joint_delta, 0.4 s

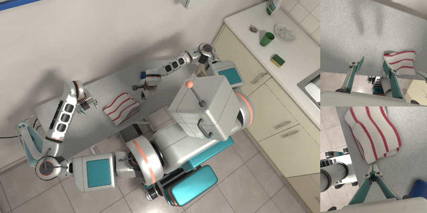R joints 93 11 -94 106 -117 90 -22, 420 55 930, 0 17 -99, 100 2 0, 0. L joints 75 67 -61 114 -128 124 7, 469 368 1001, 1 -14 -99, 6 -99 14, 69. Torso joints 288. Camera -42 426 2141, 28 -34 -90, -50 -85 17

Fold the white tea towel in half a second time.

R475488534343549446370501
